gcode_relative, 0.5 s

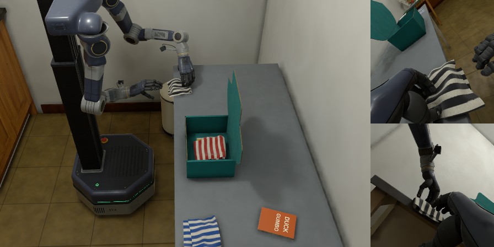R 298 29 777, 87 5 -49, 49 2 87, 83, tips 15 -2 125, 21 96 126, 4 95 126, -13 96 122, -28 97 106. L 446 45 817, 1 -3 -100, -18 98 -3, 29, tips 15 -26 124, 21 -70 125, 4 -71 125, -13 -67 122, -27 -69 109. Base. Camera 399 -1558 2044, 3 72 -69, 100 -4 0

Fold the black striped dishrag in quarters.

T1 G91 G1 X-1.8 Y0.6 Z-9.6 A0.0 B-1.6 C0.1 S82.4
T2 G91 G1 X-4.3 Y0.6 Z0.0 A0.0 B0.0 C0.0 S29.6
T2 M100 (thumb) -0.5 1.8 0.9
T2 M100 (middle) 0.0 1.1 0.0
T2 M100 (ring) 0.0 0.9 0.0
T2 M100 (little) -0.1 1.1 0.0
